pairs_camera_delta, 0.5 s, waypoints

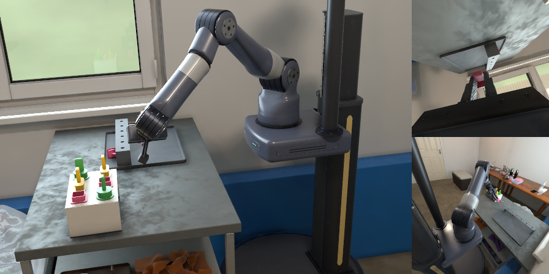R -191 6 1487, -22 19 96, -97 11 -24, 19. Base. Camera 683, -4 -93 -36

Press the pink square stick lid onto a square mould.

position x=-44 y=-36 z=-80 rotation rx=-21.4 ry=+0.0 rz=+25.1 grip=-19 | base forward=+0 left=+0 turn_left=+0.0
